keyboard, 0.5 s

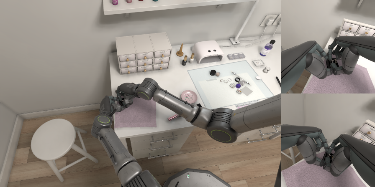R -103 788 472, -22 97 -12, -60 -4 80, 4, tips 21 40 127, 23 71 130, 8 52 77, -12 49 70, -25 48 63. L -111 787 465, 54 71 46, 64 1 -77, 20, tips 16 -30 148, 17 -82 149, 8 -54 74, -12 -51 67, -26 -50 60. Camera 818, -1 83 56, 100 1 0

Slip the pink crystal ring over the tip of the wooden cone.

R> r8 x4 middle 0 1 -2 ring 0 1 -2 L> x15
